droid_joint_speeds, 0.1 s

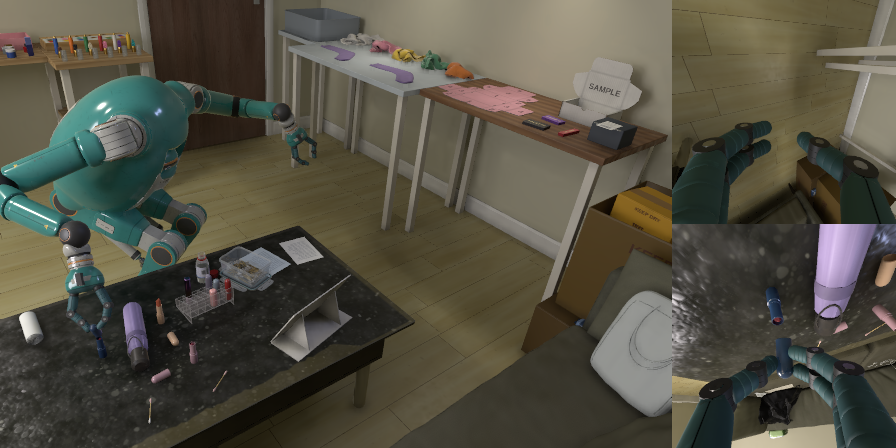R joints -28 32 50 129 35 -55 -27, 212 -649 529, 37 -51 -78, 90 42 15, 12, tips 0 -15 145, 12 13 146, -12 16 147. L joints 42 73 3 120 -134 87 74, 560 414 575, 47 19 -86, 67 56 48, 27, tips 0 23 145, 12 -21 146, -12 -21 146. Torso joints 158. Base. Camera 895 -1522 1438, -9 85 -51, 99 14 6

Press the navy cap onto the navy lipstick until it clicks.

[0.06, -0.14, -0.29, 0.07, -0.64, 0.08, 0.00, 1.00, 0.000, 0.000, 0.000, 0.000, 0.000, 0.000, 0.000, 0.000, 0.000, -0.01, -0.02, -0.02, -0.01, -0.02, -0.02, -0.01, 0.78, 0.000, 0.000, 0.000, 0.000, 0.000, 0.000, 0.000, 0.000, 0.000, 0.008, 0.000, 0.000, 0.00]
